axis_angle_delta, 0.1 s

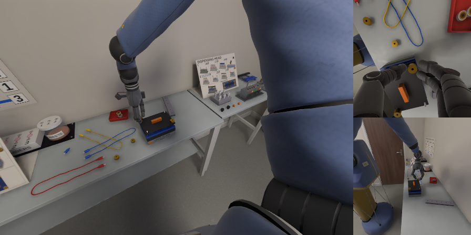R 705 -61 123, 1 0 -100, 97 -25 1, 25, tips 0 -25 177, 15 23 178, -15 23 178. Base. Camera 134 -37 593, 69 -29 -66, -39 -92 0

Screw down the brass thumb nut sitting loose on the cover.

position: 0.0 0.0 -0.1; rotation: 0.08 -0.03 -1.00 0.4; gripper: 2.4; thumb: 0.0 0.3 0.0; index: 0.0 -0.2 0.0; middle: 0.0 -0.2 0.0
base: 0.0 0.0 0.0
